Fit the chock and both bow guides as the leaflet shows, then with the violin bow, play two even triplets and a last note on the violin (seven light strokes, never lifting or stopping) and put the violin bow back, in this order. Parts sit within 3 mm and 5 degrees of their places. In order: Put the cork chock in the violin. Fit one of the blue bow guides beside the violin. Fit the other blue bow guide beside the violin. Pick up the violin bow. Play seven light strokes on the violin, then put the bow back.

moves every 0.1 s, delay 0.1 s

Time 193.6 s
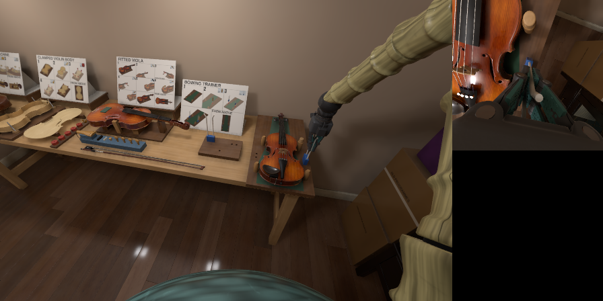C543 R603645418500600500598500478005e599500336 E495543

R499501500
hold
hold
R500501499500500500528
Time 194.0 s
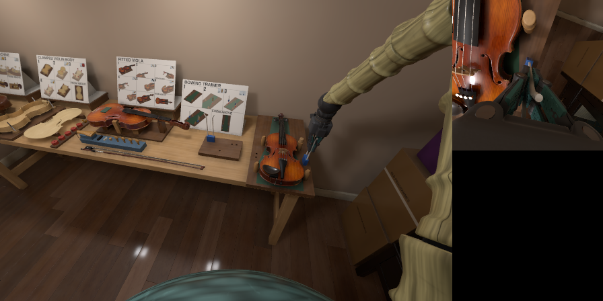C543 R603646418500600500598500478005e599500336 E495543

hold
hold
hold
R499499500
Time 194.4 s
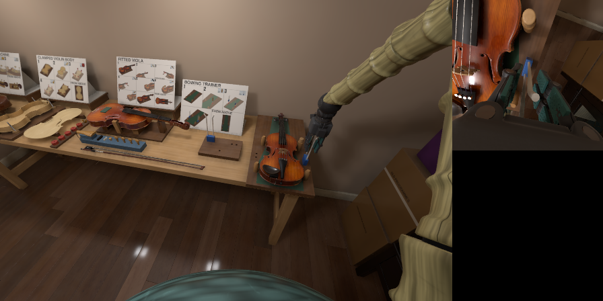C543 R603646418500600500598500478035e599500336 E495543

R499492500
R499482500
R499469500
R499458499
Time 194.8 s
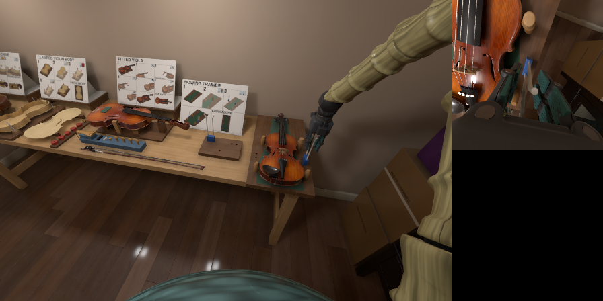C543 R603641418500600500598500478034e598496333 E495543

R496451501500501500500e497476479
R490450504500503500500e492477481
R476461509499508500500e479483492
R461477513499514500500e466490505
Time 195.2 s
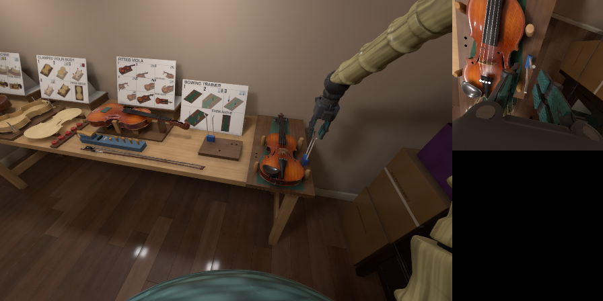C543 R601623419500600501597501476034e596488326 E495543

R452491517499517499500e458496513
R450498518500518499500
R450501517500518500500
R450502516500518500500
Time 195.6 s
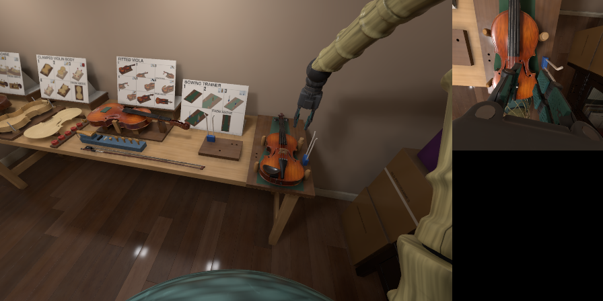C543 R583616425500600500588500453034e579485330 E495543

R450501517500518500500
R449502517500518500500
R450501518500518501500
R450501517500518501500
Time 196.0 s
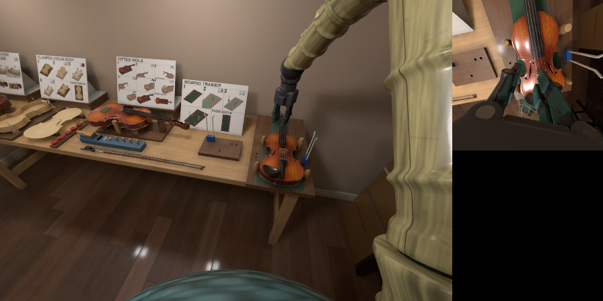C543 R560617433501600500572499431034e559488336 E495543

R451501517500518500500
R450502518501518500500
R449501518501518500500
R450501517500518500500
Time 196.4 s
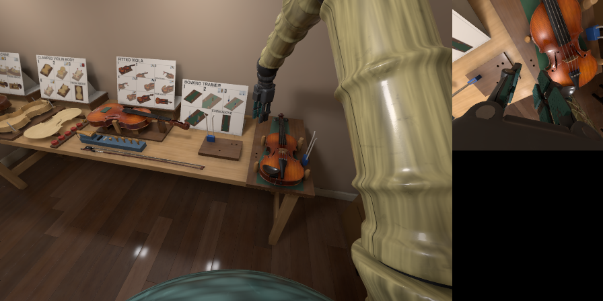C543 R538618441500600500550500413034e540494341 E495543

R451501517500518500500
R451502517500518500500
R450501518501518500500
R450501518501517500500e472524506
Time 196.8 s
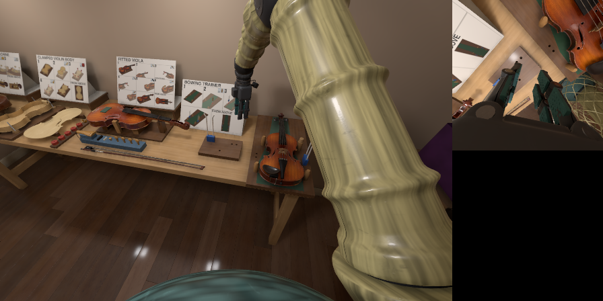C543 R516618449500600499524499403034e522503344 E495543

R450502517500517500500e482525509
R450502517500518501500e488526511
R455501516501517501500e492524511
R461501514501514500500e493524510
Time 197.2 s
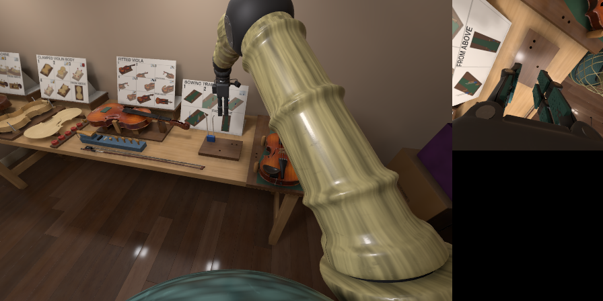C543 R494619457500600499497499400034e513515348 E495543

R470500510500511500500e497520509
R478501508500508500500e498517507
R488500505501504501500
hold
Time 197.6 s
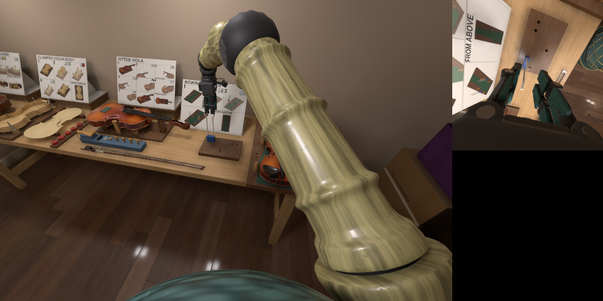C543 R480619462501600500479500402034e510525352 E495543

hold
R500499500500500500500
R500500500
hold
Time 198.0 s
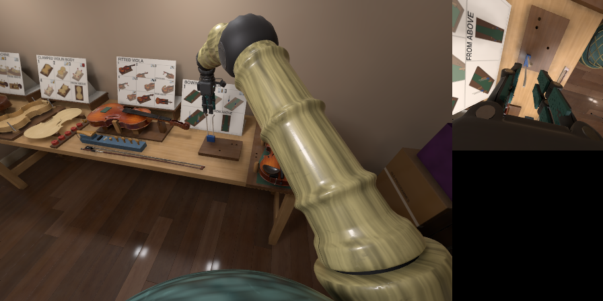C543 R478619462500600500478500402034e510525352 E495543

hold
hold
R501499500
R501500500
